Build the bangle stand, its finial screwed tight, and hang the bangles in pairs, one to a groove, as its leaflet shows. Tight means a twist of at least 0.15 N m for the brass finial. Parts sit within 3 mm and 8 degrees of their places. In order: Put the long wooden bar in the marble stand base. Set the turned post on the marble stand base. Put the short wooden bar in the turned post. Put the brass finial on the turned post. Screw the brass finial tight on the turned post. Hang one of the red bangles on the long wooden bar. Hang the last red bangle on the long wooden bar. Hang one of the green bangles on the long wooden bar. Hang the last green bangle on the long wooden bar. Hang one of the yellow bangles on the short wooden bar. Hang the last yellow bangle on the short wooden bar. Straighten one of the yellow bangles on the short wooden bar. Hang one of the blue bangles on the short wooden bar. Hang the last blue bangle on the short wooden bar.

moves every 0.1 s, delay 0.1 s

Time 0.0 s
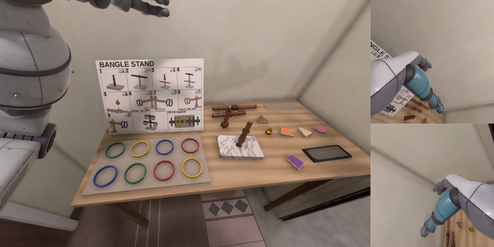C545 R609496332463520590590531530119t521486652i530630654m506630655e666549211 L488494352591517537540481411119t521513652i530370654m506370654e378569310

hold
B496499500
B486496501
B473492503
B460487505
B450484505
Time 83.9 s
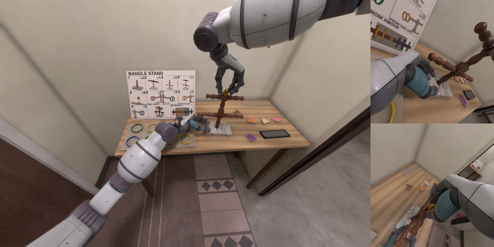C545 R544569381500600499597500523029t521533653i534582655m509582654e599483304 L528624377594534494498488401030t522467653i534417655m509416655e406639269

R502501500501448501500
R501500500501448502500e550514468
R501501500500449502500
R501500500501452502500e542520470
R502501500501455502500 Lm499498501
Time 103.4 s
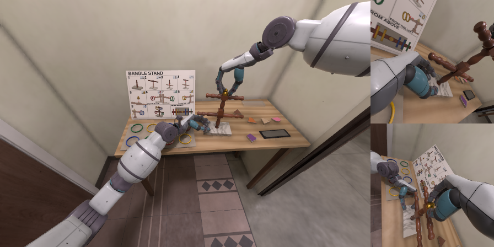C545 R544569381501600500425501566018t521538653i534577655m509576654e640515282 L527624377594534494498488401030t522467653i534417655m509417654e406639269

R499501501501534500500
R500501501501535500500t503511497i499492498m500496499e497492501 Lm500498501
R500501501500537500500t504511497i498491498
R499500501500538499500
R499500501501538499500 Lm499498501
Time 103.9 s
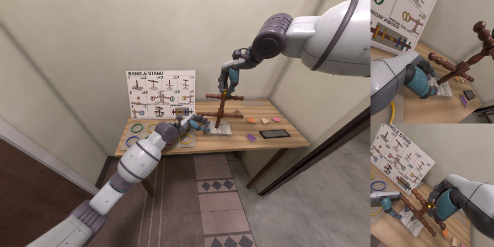C545 R544569381499600499482501598015t520540652i534576655m509573653e640509281 L527625377594534494498488401030t522467653i534417655m510417655e406639269

R499501501501538499500t504509498i499494498m500499500
R499501502500538499500t505508498e472485524
R499501502500538498500t506506499i499496498m499500500
R499502502500538498500t505504499i499497499m500499500e465486527
R499503502499539498500t504502500i499499500e463484526
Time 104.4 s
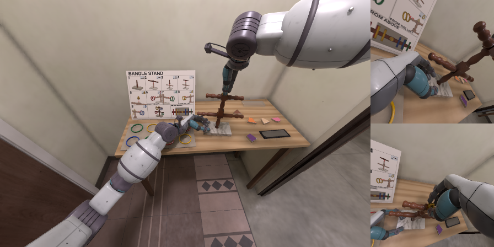C544 R544569381499600501550500586013t520540652i533574653m509574653e628502292 L527624377594534494498488401030t522467653i534417655m509417655e406639269

R499503501499539498500m500499500e462485525
R499503502499538498500e463490524
R500503502499538499500t502504499i500499500e464492522
R500503501499539499500m500498499e458482519
R499503501499539499500e458478515 Lm498498501
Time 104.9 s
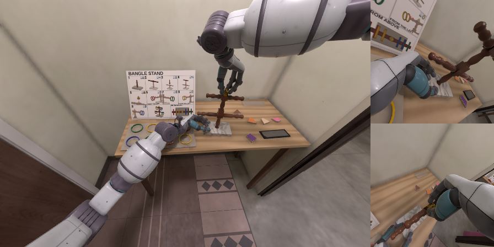C545 R544569381499600501595501532014t523540652i533573654m509575654e610496303 L527624377594534494498488401030t522467653i534417655m509417655e406639269

R499502501499538499500e460481513
R500502502499538499500t501503500m500497499e464489513
R500502502499537499500e467490510
R500503502499532499500m500496499
R500502501499525499500t500502499m500497499e485504508
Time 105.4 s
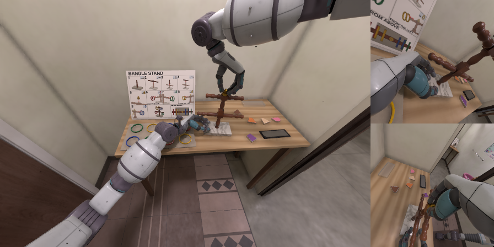C545 R544569381500600501593501463014t523540653i533573654m509576654e591486310 L527624377594534494498488401030t522467653i534417655m509417655e406639269

R500503501499514500500t500501500m500499500 Lm499498500
Rt500500499i500501500m500501500
Rt501499500
Ri500502500m500501500
Rt501498500i500502500m500502500 Lm500499501
Rt500496500i500505500m500505500
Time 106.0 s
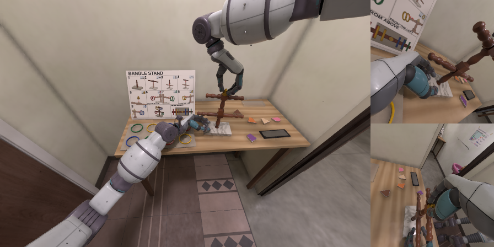C545 R544569381500600501585500448015t523539652i533574654m509577654e588487312 L528624377594534494498488401030t522467653i534417655m509416654e406639269

Rt500495500i500505500m500505500
Rt500497500m500505500
Rt500499500i500501500m500501500
Rt499500500i500502500
Rt499499501i500503501m500500501
Ri501503501 Lm499498501
hold
